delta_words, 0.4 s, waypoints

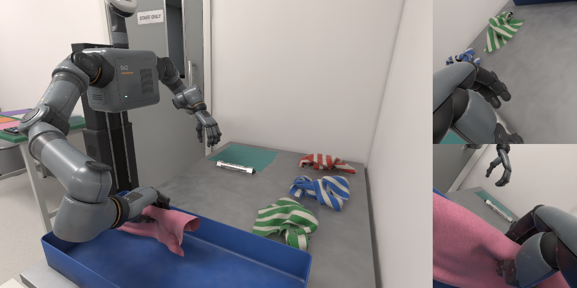R -168 378 525, 22 88 42, 41 -47 78, 3, tips 15 40 121, 25 61 123, 6 58 123, -14 61 120. L -47 327 989, 0 100 -1, -66 1 75, 49, tips 16 -13 123, 27 -79 124, 6 -80 125, -16 -80 121. Base. Camera 1260, 0 32 95, 100 0 0

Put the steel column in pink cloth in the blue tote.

R down 8 tipaway 0 close 3t506526488i498481493m500495497r500498499 L right 0 open 1t500499500i500500500m500500500r500500500 B500500500
